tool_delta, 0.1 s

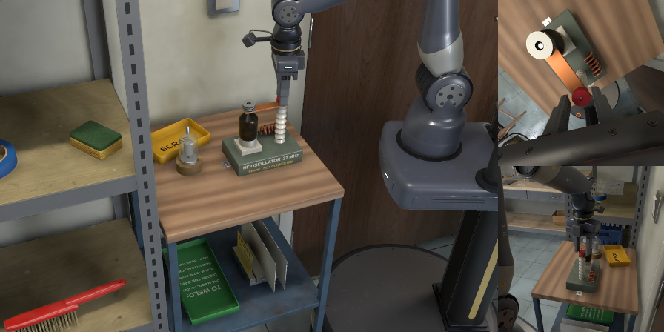R 98 784 1274, 0 100 0, -9 0 100, 35. Base. Camera 954, 1 62 79, 100 -2 0

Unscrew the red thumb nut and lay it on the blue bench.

R499500501500500555500
